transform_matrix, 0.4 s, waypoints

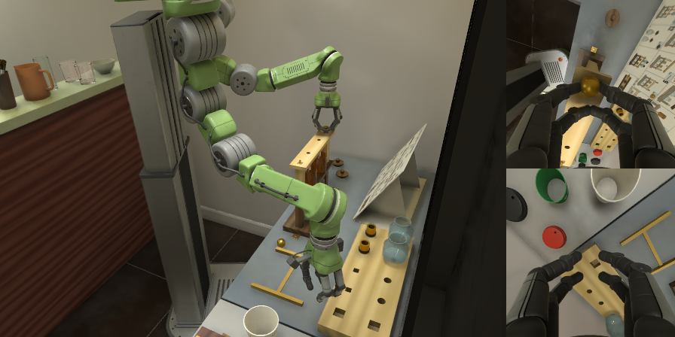R 370 -502 153, 0 0 -100, -48 88 0, 24, tips 19 -20 146, 18 20 147, -18 20 146, -18 -20 147. L 456 150 273, -2 -7 -100, 99 -15 -1, 21, tips 18 18 145, 18 -19 146, -18 -5 140, -18 5 141. Base. Camera 277 -1140 878, -7 86 -51, 100 5 -6
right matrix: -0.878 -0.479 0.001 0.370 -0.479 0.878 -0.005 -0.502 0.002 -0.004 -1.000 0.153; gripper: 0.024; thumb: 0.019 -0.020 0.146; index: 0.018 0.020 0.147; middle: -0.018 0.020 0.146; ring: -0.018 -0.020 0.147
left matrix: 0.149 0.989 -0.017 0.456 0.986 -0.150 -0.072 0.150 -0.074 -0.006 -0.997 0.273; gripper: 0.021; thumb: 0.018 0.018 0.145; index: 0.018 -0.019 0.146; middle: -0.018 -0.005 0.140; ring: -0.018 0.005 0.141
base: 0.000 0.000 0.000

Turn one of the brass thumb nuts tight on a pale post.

right matrix: -0.878 -0.479 0.002 0.370 -0.479 0.878 -0.004 -0.502 0.001 -0.004 -1.000 0.153
left matrix: 0.710 0.702 -0.054 0.446 0.700 -0.712 -0.049 0.154 -0.073 -0.003 -0.997 0.274; gripper: 0.006; thumb: 0.018 -0.016 0.127; index: 0.018 0.028 0.114; middle: -0.018 0.025 0.119; ring: -0.018 -0.025 0.119
